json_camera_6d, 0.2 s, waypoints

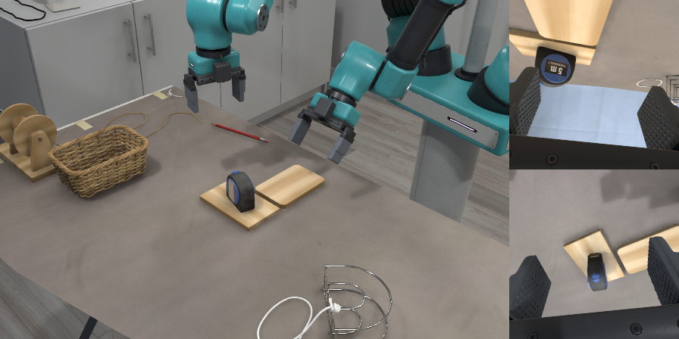R -82 -149 1184, 1 84 55, 88 -26 39, 94. L 125 -47 1160, -47 88 3, 70 39 -60, 94. Camera 709, 0 -83 -55
{"right": {"position": [-0.082, -0.149, 1.184], "rotation": [-0.470, -0.483, 0.739, 0.883, -0.262, 0.390], "gripper": 0.094}, "left": {"position": [0.125, -0.047, 1.160], "rotation": [0.541, 0.254, 0.802, 0.700, 0.393, -0.597], "gripper": 0.094}}

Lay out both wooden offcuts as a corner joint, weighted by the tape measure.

{"right": {"position": [-0.084, -0.156, 1.190], "rotation": [-0.470, -0.486, 0.737, 0.883, -0.266, 0.388], "gripper": 0.094}, "left": {"position": [0.145, -0.062, 1.136], "rotation": [0.541, 0.252, 0.802, 0.701, 0.391, -0.596], "gripper": 0.094}}
